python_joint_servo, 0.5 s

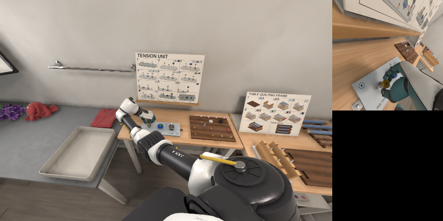R joints 51 -5 37 -38 -100 109, 579 -283 871, 0 0 -100, -29 -96 0, 23, tips 15 26 124, 25 63 126, 6 65 125, -10 43 56, -22 42 51. Torso joints 375. Base. Head -37 41. Camera 71 -53 1483, 59 -45 -67, -60 -80 1
arm.servo_j([0.894, -0.092, 0.649, -0.667, -1.749, 1.900])
arm.gripper.move(0.023)
arm.move_thumb(0.015, 0.026, 0.124)
arm.move_index(0.025, 0.063, 0.126)
arm.move_middle(0.006, 0.065, 0.125)
arm.move_ring(-0.010, 0.043, 0.056)
arm.move_little(-0.022, 0.042, 0.051)
torso.move(0.375)
base.move(0.000, 0.000, 0.000)
head.move(-0.642, 0.719)

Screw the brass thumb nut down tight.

arm.servo_j([0.593, -0.082, 1.195, -0.653, -1.478, 1.110])
arm.gripper.move(0.030)
arm.move_thumb(0.015, 0.024, 0.124)
arm.move_index(0.024, 0.070, 0.125)
arm.move_middle(0.006, 0.069, 0.125)
arm.move_ring(-0.010, 0.040, 0.066)
arm.move_little(-0.021, 0.039, 0.058)
